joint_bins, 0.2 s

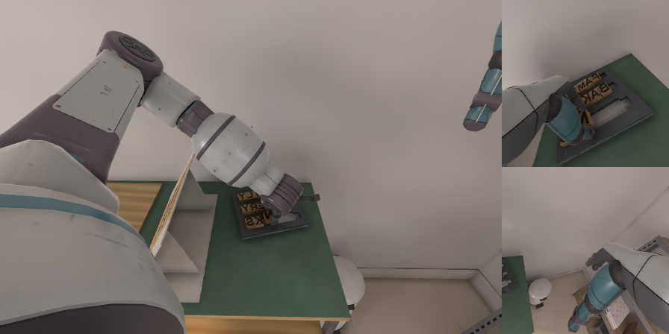R joints 118 20 -63 111 70 -113 81, 597 76 1374, 0 0 -100, 100 0 0, 119, tips 21 -14 152, 30 130 154, 6 130 155. L joints -54 119 37 122 43 -80 137, 568 427 871, 1 3 -100, -47 -88 -3, 20, tips 22 -31 153, 23 -85 155, 9 -56 78. Torso joints 507. Base. Camera 155 65 1491, 53 60 -60, 75 -66 0

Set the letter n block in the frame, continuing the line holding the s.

128 128 128 128 128 128 128 255 128 128 128 128 128 128 128 128 128 127 129 128 127 131 128 128 10 128 128 128 128 128 128 128 128 128 128 128 128 128
